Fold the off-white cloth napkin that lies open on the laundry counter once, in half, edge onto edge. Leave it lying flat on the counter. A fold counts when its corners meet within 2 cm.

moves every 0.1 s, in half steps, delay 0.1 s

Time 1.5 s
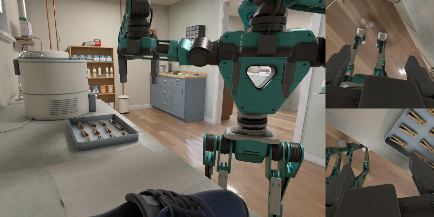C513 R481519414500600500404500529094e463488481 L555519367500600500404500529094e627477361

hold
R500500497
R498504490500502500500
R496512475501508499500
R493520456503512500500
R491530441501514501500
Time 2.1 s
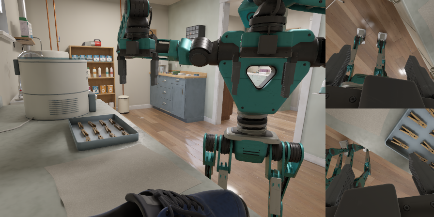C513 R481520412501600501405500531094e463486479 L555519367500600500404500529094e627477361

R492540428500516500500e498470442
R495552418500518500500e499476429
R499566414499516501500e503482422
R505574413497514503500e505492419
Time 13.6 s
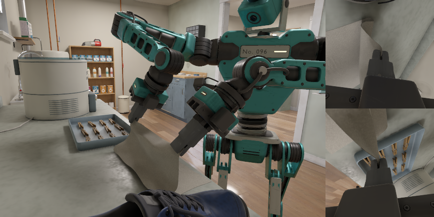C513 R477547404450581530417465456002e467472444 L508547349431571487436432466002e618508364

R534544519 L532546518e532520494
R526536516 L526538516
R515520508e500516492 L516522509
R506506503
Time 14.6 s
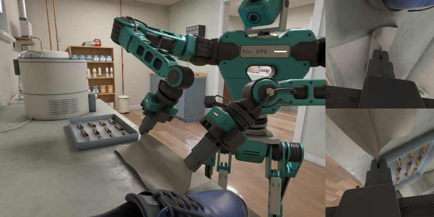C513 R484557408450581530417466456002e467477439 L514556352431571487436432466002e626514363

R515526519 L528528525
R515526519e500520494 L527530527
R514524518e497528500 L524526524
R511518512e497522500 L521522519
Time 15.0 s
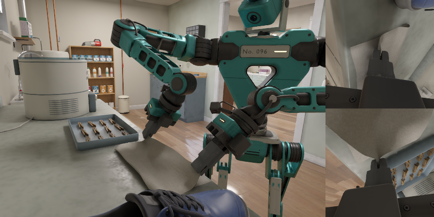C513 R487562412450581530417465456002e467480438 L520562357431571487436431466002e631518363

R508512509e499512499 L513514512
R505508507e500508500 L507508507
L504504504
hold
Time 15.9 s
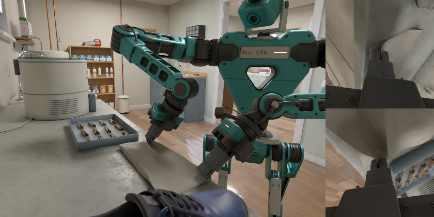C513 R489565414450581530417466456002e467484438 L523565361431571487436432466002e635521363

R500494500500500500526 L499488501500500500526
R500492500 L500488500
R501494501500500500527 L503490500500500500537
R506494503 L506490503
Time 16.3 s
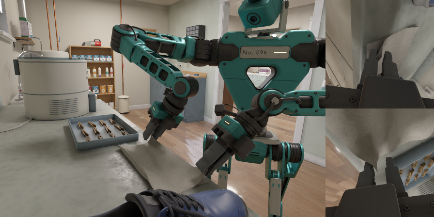C513 R489564414450581530417466456026e467483439 L523563361431571487436432466017e634520363

R509492505500500500515 L509488505500500500525e508488497
R516490509 L516486509
R522484512501500499500 L522482512
R520466510504500496500 L520466510
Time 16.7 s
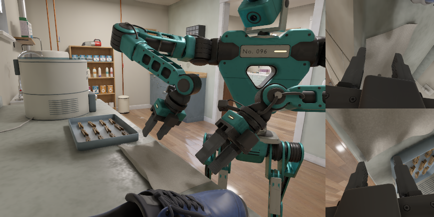C513 R492562416450581530417466456046e467482438 L526560362431571487436432466046e637518362

R517446508507500490500 L516444506
R510434507508500485500 L510432507e506460487
R504428504509500484500 L504428504
R501440501508500485500 L501442501
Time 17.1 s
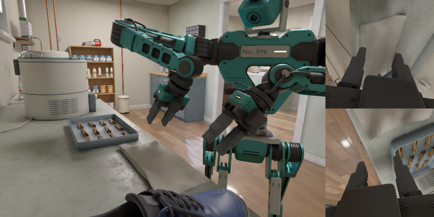C513 R495549417457584534415475454046e466478442 L529547364431571487436431466046e640512360

R500460500507500490500 L500460500
R500480500 L501480499
R500494500501502499500
hold
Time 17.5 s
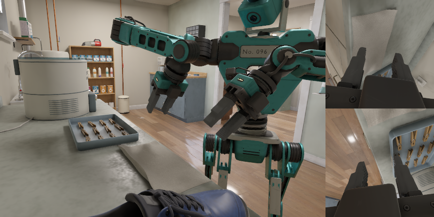C513 R495541418463585537413482453046e465476447 L530540364431571487436432466046e640508358

R500502500500500500500
hold
hold
hold
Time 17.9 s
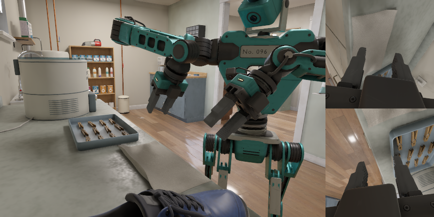C513 R495542418463585537413483454046e465476448 L530540364431571487436432466046e640508358

hold
hold
hold
hold
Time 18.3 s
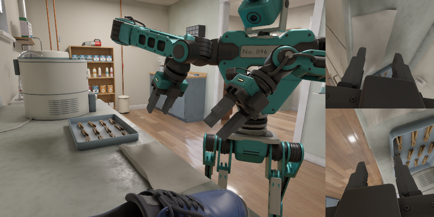C513 R495542418463585537413483454046e465476448 L530540364431571487436432466046e640508358

done
